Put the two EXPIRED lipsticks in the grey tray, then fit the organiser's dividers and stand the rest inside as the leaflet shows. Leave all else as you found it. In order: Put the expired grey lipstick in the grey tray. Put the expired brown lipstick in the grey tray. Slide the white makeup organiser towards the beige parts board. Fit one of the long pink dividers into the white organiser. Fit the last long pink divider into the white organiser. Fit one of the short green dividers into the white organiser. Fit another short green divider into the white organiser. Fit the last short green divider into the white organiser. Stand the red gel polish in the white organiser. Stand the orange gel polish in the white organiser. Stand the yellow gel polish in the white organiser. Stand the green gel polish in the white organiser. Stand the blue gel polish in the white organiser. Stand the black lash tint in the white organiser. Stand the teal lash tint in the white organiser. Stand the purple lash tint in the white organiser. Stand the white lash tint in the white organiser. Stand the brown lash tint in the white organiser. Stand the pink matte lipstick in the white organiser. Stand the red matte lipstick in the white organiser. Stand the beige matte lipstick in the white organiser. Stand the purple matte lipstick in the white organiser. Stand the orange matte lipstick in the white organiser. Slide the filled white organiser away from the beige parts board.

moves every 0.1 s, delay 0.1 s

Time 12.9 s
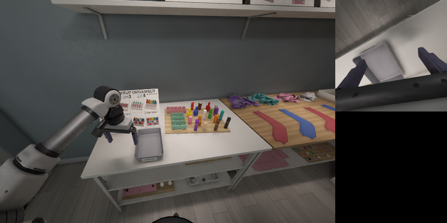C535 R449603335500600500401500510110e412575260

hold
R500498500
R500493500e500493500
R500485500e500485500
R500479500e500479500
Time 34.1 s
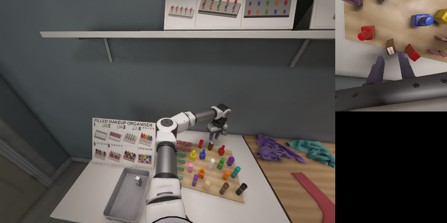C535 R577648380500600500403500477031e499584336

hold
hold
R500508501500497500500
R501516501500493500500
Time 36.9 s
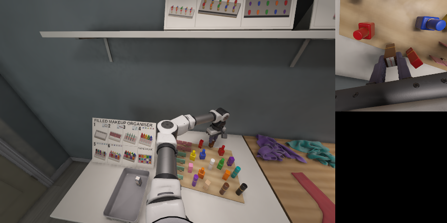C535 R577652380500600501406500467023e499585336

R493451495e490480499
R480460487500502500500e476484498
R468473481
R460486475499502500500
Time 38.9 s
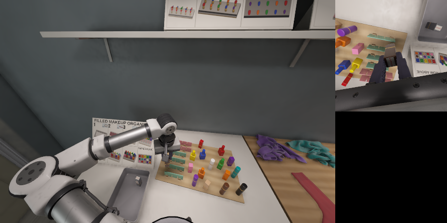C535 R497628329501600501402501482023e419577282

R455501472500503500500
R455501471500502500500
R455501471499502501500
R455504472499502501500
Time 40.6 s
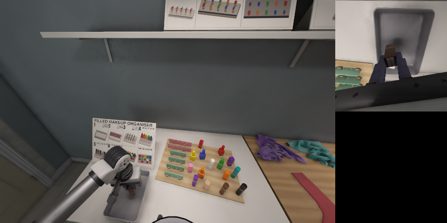C535 R459644305500600501401500489023e414592226

R500531500e503516498
R500536499499501501500e503518500
R500531499e503515501
R500522500
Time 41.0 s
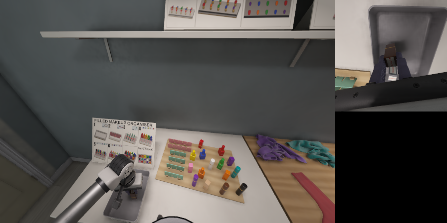C535 R459658305500600500400500490023e415598226

R500515500
R501510500
R500505500
hold
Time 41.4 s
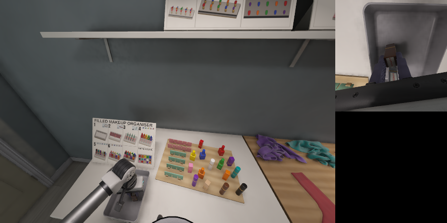C535 R459663305500600500400500490023e415601226

hold
R500503500500499500514
R500503500500500500508
hold
hold
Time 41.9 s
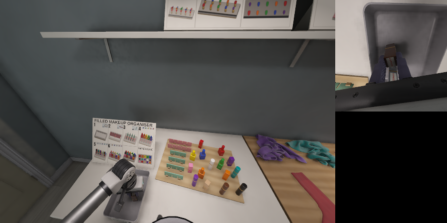C535 R459663305500600501400500490025e415601226

R501496500
R501488500
R500479501
R500472504e497490506
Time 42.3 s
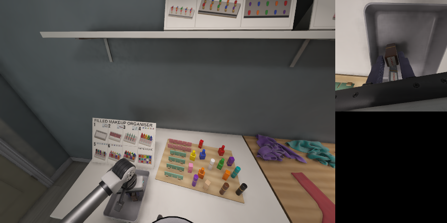C535 R460662305500600501400500490031e415600226

R502465510e495488515
R503457518500499500500e493483526
R504453526e492479535
R504455532500499499500
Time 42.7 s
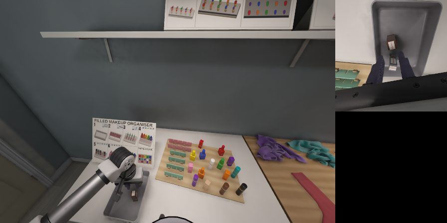C535 R460647309500600501401500490031e413594232

R505459536500498499500e496465542
R506462540e499457543
R506464543500498500500
R506466545500498500500
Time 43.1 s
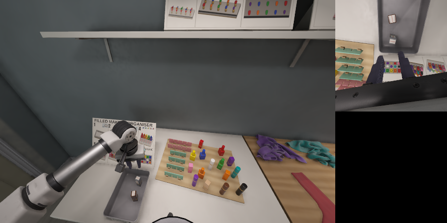C535 R462628324500600500401500488031e411579250

R506468546500498500500
R507471547500498500500
R507474548501498500500
R506477550501498500500
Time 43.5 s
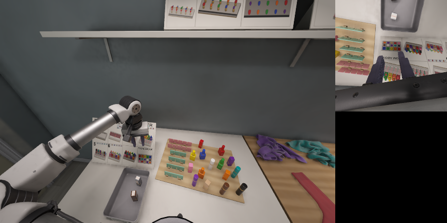C535 R464614344500600499401500484031e415569271

R506482551
R506487553500498500500
R505492554
R505496555501498500500
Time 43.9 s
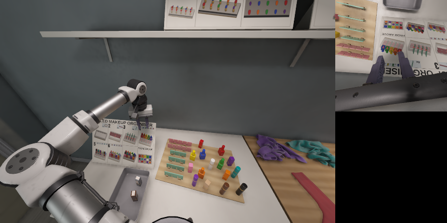C535 R467606367500600499402500482031e425564290

R505499555501498500500
R505500555501498501500
R505501555501498501500
R505502554501498500500
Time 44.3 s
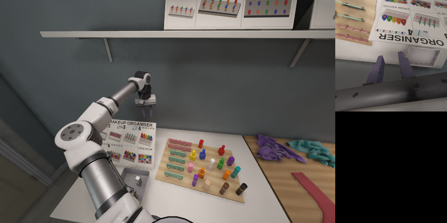C535 R469604390500600499402500479031e439563308

R504502546
R502502533501499501500
R500501521501499501500
R499501511
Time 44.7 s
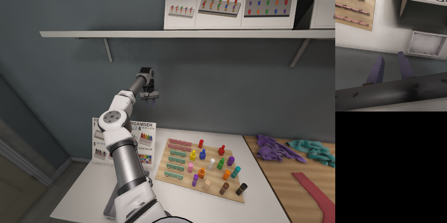C535 R471605410501600499403500477031e458563323

R499501505
hold
hold
hold
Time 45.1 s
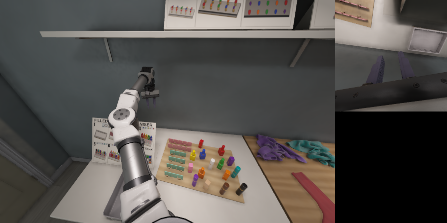C535 R472605413500600500403500476031e463563325

hold
hold
B500504500
B502511500
B503520500
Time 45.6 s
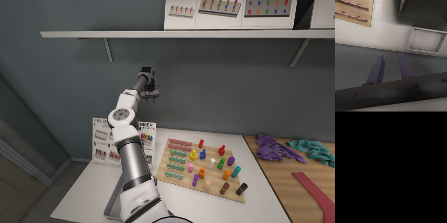C535 R471605413500600500403500476031e462563325

B504527500
B505532499
B506535499
B506538500
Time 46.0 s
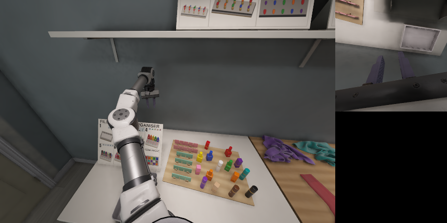C535 R471605413500600500403500476031e464563325

B506538500
B506537500
B506534500
B505529499
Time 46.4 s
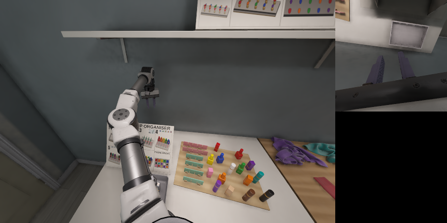C535 R471605413500600500403500476031e464563324

B504523499
B503516500
B501508500
hold
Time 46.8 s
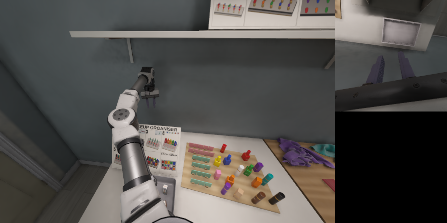C535 R471605413500600500403500476031e463563325

hold
hold
hold
hold
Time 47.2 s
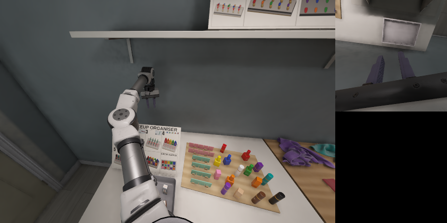C535 R471605413500600500403500476031e462563325

hold
R500501499500499500540
R499506497500496500540
R498512495500492500540
